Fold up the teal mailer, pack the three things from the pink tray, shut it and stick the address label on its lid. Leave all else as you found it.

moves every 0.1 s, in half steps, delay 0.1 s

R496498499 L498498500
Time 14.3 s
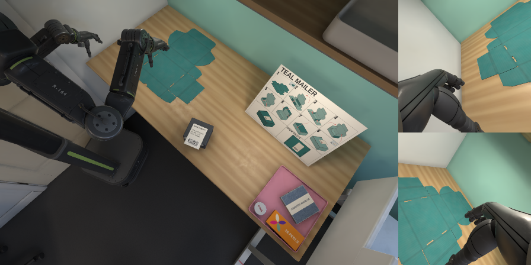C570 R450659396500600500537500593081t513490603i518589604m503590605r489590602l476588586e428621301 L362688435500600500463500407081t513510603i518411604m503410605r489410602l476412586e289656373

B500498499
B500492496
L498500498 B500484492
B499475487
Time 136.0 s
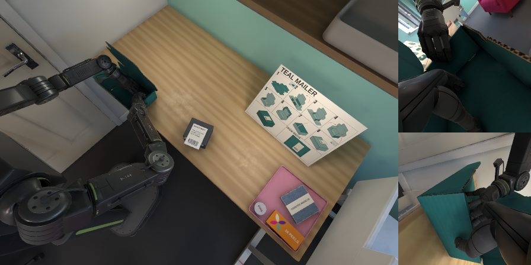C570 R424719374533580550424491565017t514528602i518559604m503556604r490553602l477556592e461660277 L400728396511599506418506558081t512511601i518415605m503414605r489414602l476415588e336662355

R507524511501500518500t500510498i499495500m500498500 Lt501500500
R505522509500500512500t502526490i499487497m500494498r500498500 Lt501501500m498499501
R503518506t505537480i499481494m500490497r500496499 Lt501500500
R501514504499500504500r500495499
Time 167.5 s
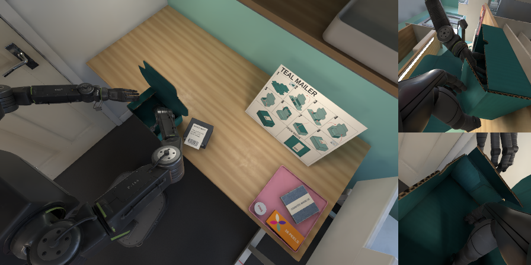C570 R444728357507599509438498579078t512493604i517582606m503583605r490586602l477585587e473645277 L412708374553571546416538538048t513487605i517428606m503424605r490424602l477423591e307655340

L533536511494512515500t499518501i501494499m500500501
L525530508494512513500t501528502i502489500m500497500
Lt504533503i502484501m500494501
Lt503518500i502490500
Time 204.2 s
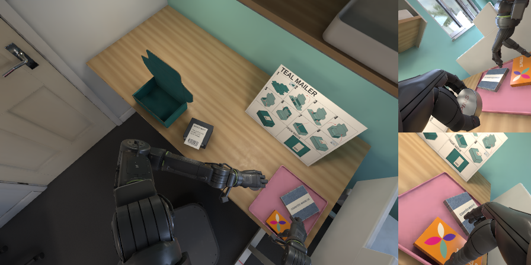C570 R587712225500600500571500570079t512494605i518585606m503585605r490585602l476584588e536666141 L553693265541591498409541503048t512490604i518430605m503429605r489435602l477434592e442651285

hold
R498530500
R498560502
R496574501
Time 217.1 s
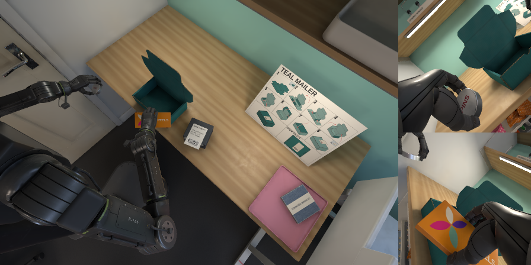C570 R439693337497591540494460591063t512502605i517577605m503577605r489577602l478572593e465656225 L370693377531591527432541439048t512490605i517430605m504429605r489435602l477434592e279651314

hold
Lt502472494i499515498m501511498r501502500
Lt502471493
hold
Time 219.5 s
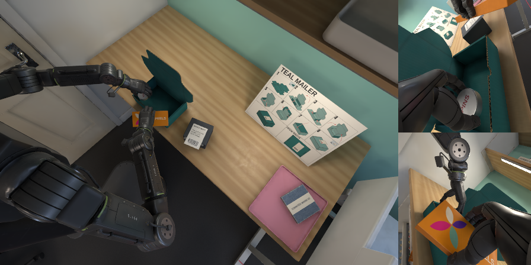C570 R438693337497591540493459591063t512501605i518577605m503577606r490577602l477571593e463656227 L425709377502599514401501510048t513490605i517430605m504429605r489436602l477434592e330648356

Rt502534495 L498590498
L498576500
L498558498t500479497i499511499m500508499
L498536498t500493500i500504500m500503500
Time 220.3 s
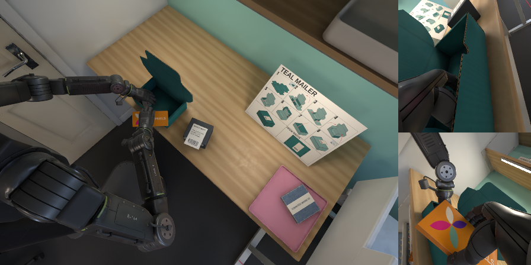C570 R438693337497591540493459591063t512501605i518577605m503577606r490577602l477572593e463656227 L425727377501599514401500511053t513493605i517428605m504427605r489434602l477432592e339653350

Lt500506500i500494500m500494500r500493500l500493500
Lt500508500i500492500r500490500l500492499
Li500492500m500498500
Lt500505499i500496500m500501500
Lt500496500i500503500m500501500l500498500
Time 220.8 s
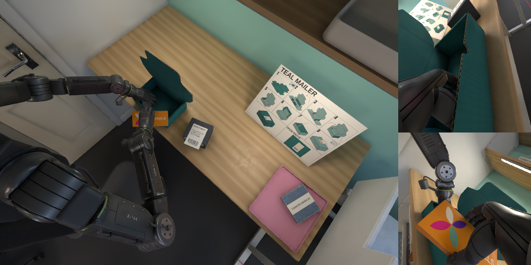C570 R438693337497591540493459591063t512501605i518577605m503577606r490577602l477572593e463656227 L425727377501599514401500510066t513500605i517420605m504422606r489425602l477424591e339653350

Lt500482500i500511501m500504500
Lt501470498i500517500m500507499
Lt502470496i500517500m500509499
Lt500511499i500498499m499498499
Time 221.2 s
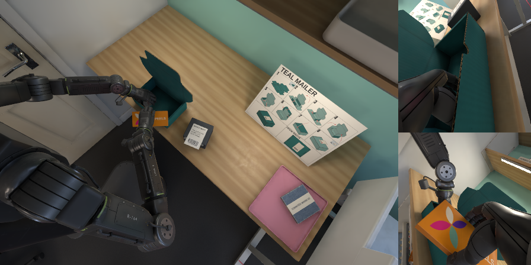C570 R438693337497591540493459591063t512501605i518577605m503577606r490577602l477572593e463656227 L425727377501599514401500510049t513487605i517426606m504425605r489423602l477422591e339653350

Lt499514499i500497499m499498500
Lt499516499
L498498500t499508499i500497499m500499500
R498500502498504500500 L498488500t500504500i500498500
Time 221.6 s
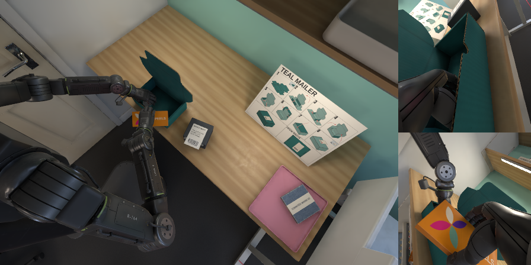C570 R438693337497591540493459591063t512501605i518577605m503577606r490577602l477572593e463656227 L425727377501599514401500510064t512500604i518424605m503423605r489423602l477422591e339653350

R497502510496512499500 L498456498t501500500i500499500
R497506520492522499500t503534495i499480499m501490499r499495500l500501499 L498420498t500501500i500498500m500497500r500497500l500497499
R496510530488532498500 L496400499t500505500i500493500m500492500r500491500l500493497
R497512538486540500500 L494398501m500492500
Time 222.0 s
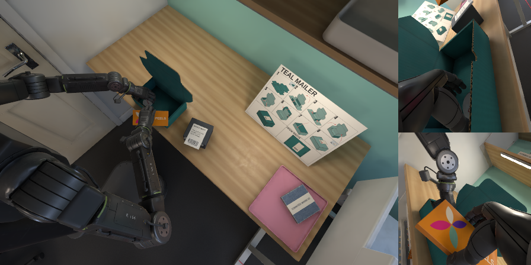C570 R438694339500593538500462593063t513501605i518577605m503577606r490577602l477572593e460659229 L425720377501599514401500510068t513502604i518421605m503422605r489422602l477421590e336651352

R496512542486544502500 L483416504495496495500
R496512544484546502500 L468436510491490491500
R496512544483546504500t500534495r501495500 L449454517486484486500
R496512544483546504500 L432462521482478481500
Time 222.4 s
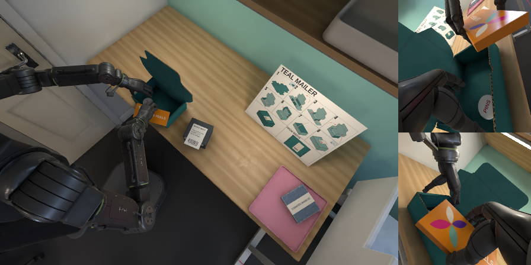C570 R438696346507596529523470593063t514502605i517577605m503577605r489576602l478570593e445668237 L422706378504599512400503507080t512507604i518415605m503415605r489414602l477415588e329648356

R496514544485546506500e434522582 L417468527483474477500
R496514544485546506500e454514584 L407470529484470473500
R498512542487544506500t499534495e460508581 L399470530490466472500
R499510536487538506500 L397470530496464473500
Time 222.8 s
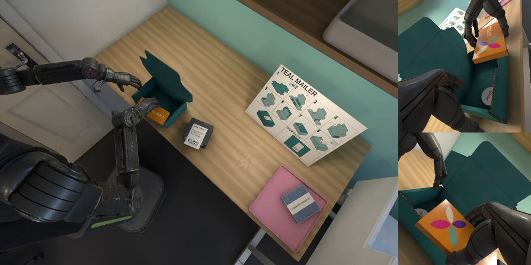C570 R437699353509598518548480586063t514502605i517577605m503577605r490576602l478571593e433672249 L409701383516599504402516492080t512507604i518415605m503415605r489414602l477415588e314647355

R500506526491530505500 L399472528501464476500
R500504516494520503500 L412476526503466478500
R499500508 L439482516504476486500
L469490508
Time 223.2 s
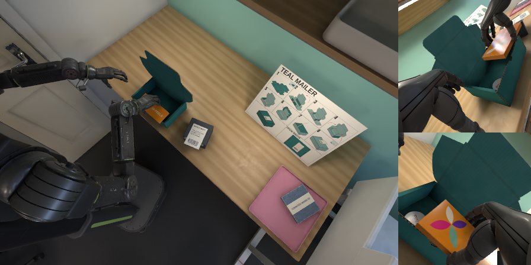C570 R437700358509599511562486577063t513501605i517577605m503577605r490577602l478571593e427673259 L394696388528596508408529472080t512507604i518415605m503415605r489414602l477415588e296645349

L490496501
hold
R502500498
hold
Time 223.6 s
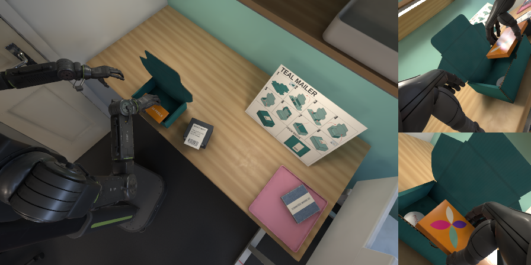C570 R437700358509599511563486577063t513501605i517577605m503577605r490577602l478571593e426673261 L392696389529595510410531469080t512507604i518415605m503415605r489414602l477415588e292645347

R506504515498504502500
R518512547493512505500t499534495i500480499
R528524577491518509500e500482599
R535536594488520512500e522472618
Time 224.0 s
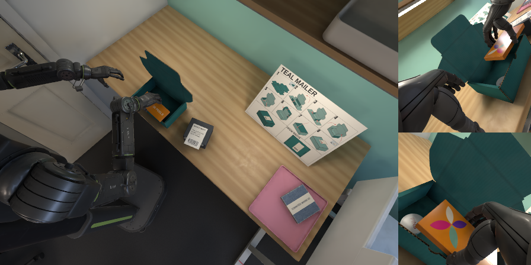C570 R439702362508599508565489575063t512501604i518577605m503577605r490577602l478572593e426672264 L391696388529595510410531469080t512507604i518415605m503415605r489414602l477415588e292645347

R536552586490518511500e537466608
R536570564493514509500e543468585
R529580538495510505500e530474557
R522580519e517482539
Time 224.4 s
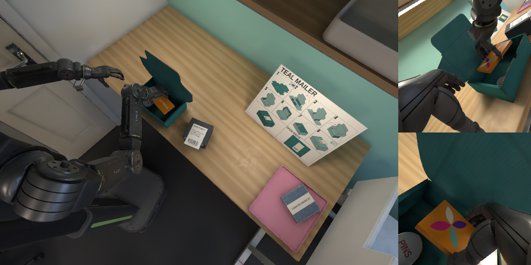C570 R444712376502600502573497568063t512501604i518577605m504577605r490577602l478572593e430668281 L391696389529595510410531469080t512507604i518415605m503415605r489414602l477415588e292645347

R513570508500504502500
R508560503
R504548501t500518500i500490500m500495500r500497500e508490517
R502534500t500501500i500500501m500499500r500500501l500499500
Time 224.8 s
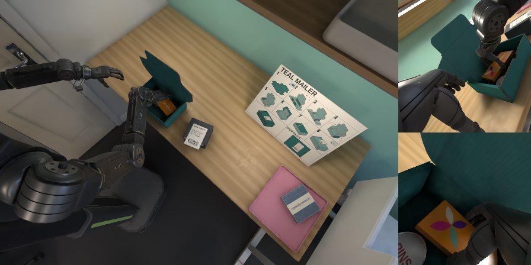C570 R446723378501600501574499567063t512501604i518577605m504577605r490577602l478572593e432665287 L391696389529595510410531469080t512507604i518415605m503415605r489414602l477415588e292645347

R502520498t500499500i500501500m500501500r500501500l500501500
Rt500499500i500502500m500502500r500502500l500502499
Rt500499500i500502500m500502500r500502500l499505499
R501498496t500499500i500503500m500503500r500503500l499505499
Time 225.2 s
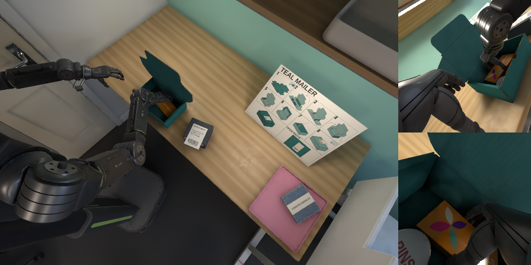C570 R446727378501600501574499567069t512498604i518579605m504579606r490579602l478572593e433664288 L391696389529595510410531469080t512507604i518415605m503415605r489414602l477415588e292645347

R501494496t500496500i500504500m500504500r500504500l500507498
R499488494t501498500l499508497
R497462492i500501500l499507497
R493424489l499505498
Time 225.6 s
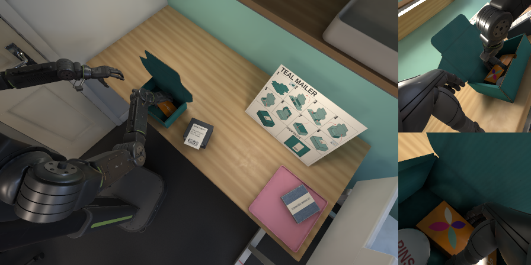C570 R446726378501600501574499567076t512495604i518584605m503583606r490583603l477579590e433664288 L391696389529595510410531469080t512507604i518415605m503415605r489414602l477415588e292645347

R489398476500498500500
R482394457502492498500 L497498495500498498500
R481406433505484493500 L482496487500490498500
R480424408512474489500 L459494474503480494500
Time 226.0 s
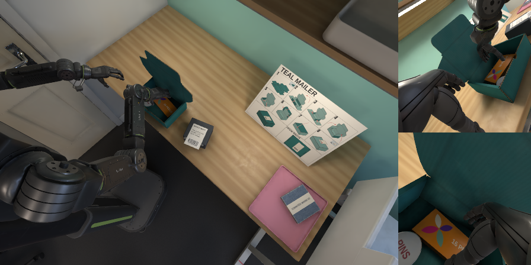C570 R444710374502600502573497568075t513496604i518583605m503583606r490583603l476583589e434667282 L391696389530595510410531469080t512507604i518415605m503415605r489414602l477415588e292645347

R488440399514468488500t500496500i500504500m500504500r500505500l500504498e543520383 L437492461503468492500
R495454404514466488500e552510386 L420488450505460491500
R506464416514466488500 L412488449505456491500
R516472426516464490500 L410488451507454491500
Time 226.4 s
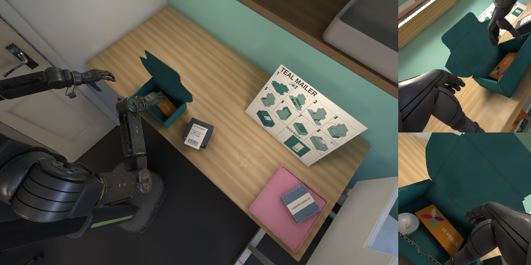C570 R443701359508599511560487579081t512492604i518587605m503586606r490587603l476586587e440670264 L381694383531593517419536454080t512507604i518415605m503415605r489414602l477415588e284648335

R528478429516462490500 L421490459507460493500
R536478428518458490500 L442494470507470495500
R540480427519458491500 L464496483
R542480429521456493500
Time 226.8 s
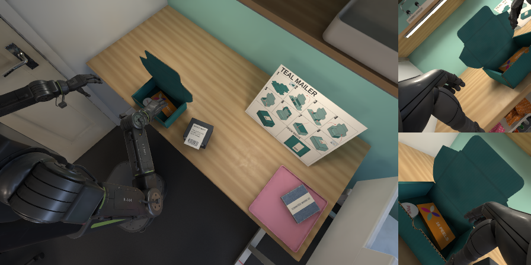C570 R447697348510597522540476588081t512491604i518587605m503587606r490588603l476587586e451667247 L369693377531591526431541440080t512507604i518415605m503415605r489414602l477415588e276652314

R544482431521456495500 L494500497
R543484435519458497500
R538486443517462496500
R531490454514470498500
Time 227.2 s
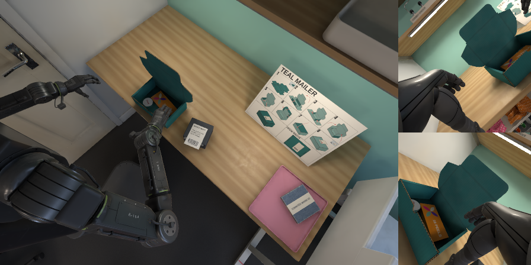C570 R454694338507593535517464592081t512491604i518587605m503587606r490588603l476587586e466655230 L368693377531591527432541439080t512507604i518415605m503415605r489414602l477415588e276652310

R521492469510480499500
hold
hold
hold
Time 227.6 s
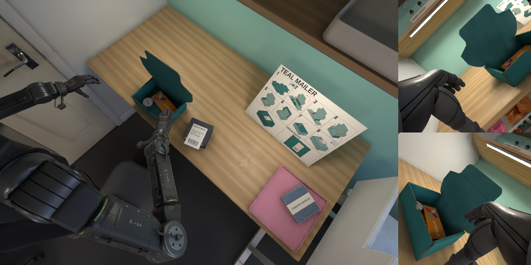C570 R458692333503591541506459591081t512491604i518587605m503587606r490588603l476587586e473646223 L368693376530591528432541439080t512507604i518415605m503415605r489414602l477415588e276652310

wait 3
L498498498
R498500500
hold
hold
R498498498
hold
hold
L498498500
R498488500e504486503 L498490500e500488502
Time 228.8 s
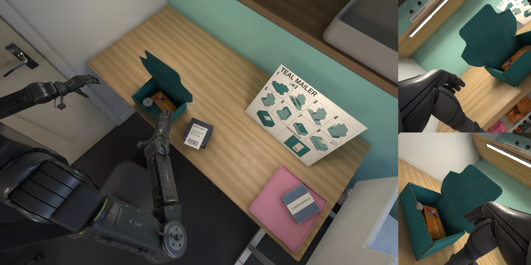C570 R458692333503591541506459591081t512491604i518587605m503587606r490588603l476587586e473645223 L367693376530591527432541439080t512507604i518415605m503415605r489414602l477415588e276652310

R498472500e504470503 L498472500e500472500
R498454500e504452503 L498454498e500456500
R500444498e504444501 L498442498e500446500
R500442498e502442500 L498442498e500444500
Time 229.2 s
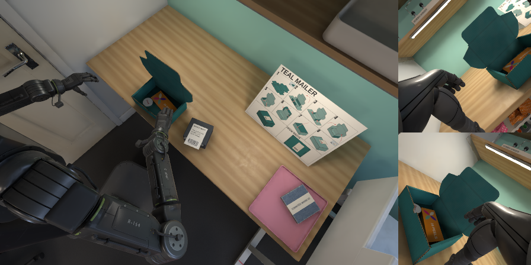C570 R457688333503591541506459591081t512491604i518587605m503587606r490588603l476587586e474642223 L367688377530591527432541439080t512507604i518415605m503415605r489414602l477415588e276649310

R500450498e498448500 L498450498e502448500
R498466498 L500468498e502464500
R498484498
hold
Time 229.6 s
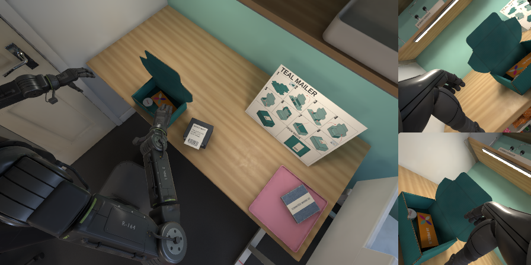C570 R457680333503591541506459591081t512491604i518587605m503587606r490588603l476587586e474633223 L367680376530591527432541439080t512507604i518415605m503415605r489414602l477415588e276640310

hold
hold
B501497497
B503491492
L500498498 B505483485
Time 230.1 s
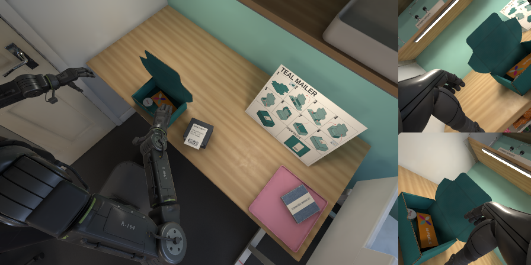C570 R458680333503591541506459591081t512491604i518587605m503587606r490588603l476587586e474632223 L368680376531591527432541439080t512507604i518415605m503415605r489414602l477415588e277640311

B507475478
B510467471
B512460465
B513454460
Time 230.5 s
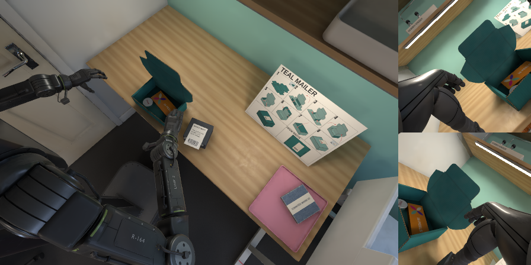C570 R472680325506591540512459591081t512491604i518587605m503587606r490588603l476587586e482632214 L385680374532591525429541443080t512507604i518415605m503415605r489414602l477415588e290640314

B514449455
B515444450
B516439446
B517436444
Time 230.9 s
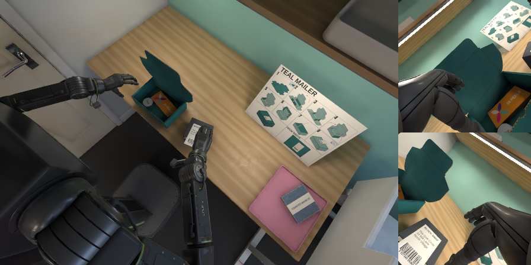C570 R502680306511591539524459588081t512491604i518587605m503587606r490588603l476587586e496632195 L422680367535591521422541453080t512507604i518415605m503415605r489414602l477415588e320639320

B518434442
B518432440
B518431440
B518432441
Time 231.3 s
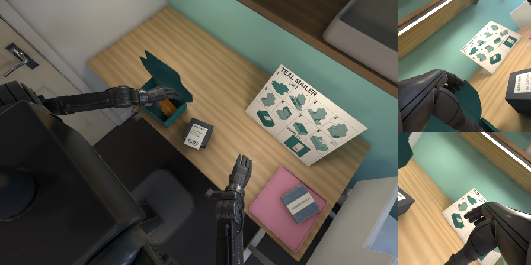C570 R537680276517591537539459583081t512491604i518587605m503587606r490588603l476587586e512632167 L469680349538591514415541468080t512507604i518415605m503415605r489414602l477415588e360639321

B517434442
B516437444
B516440447
B516444451
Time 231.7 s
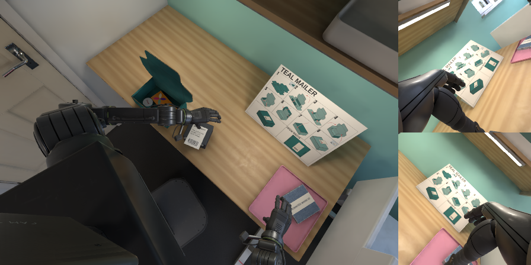C570 R566680239523591533553459575081t512491604i518587605m503587606r490588603l476587586e522632137 L512680323540591508410541483080t512507604i518415605m503415605r489414602l477415588e399639314

B514449455
B512456460
B511462466
B509469473
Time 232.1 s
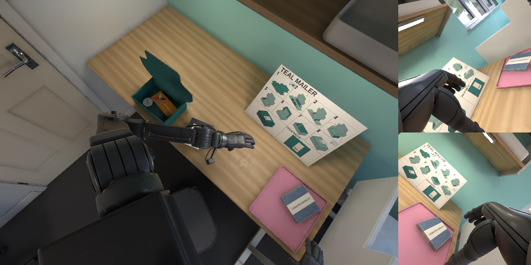C570 R584680207528591530563459567081t512491604i518587605m503587606r490588603l476587586e526632112 L542680298541591502409541496080t512507604i518415605m503415605r489414602l477415588e428639305

B507476479
B505484486
B503492493
hold
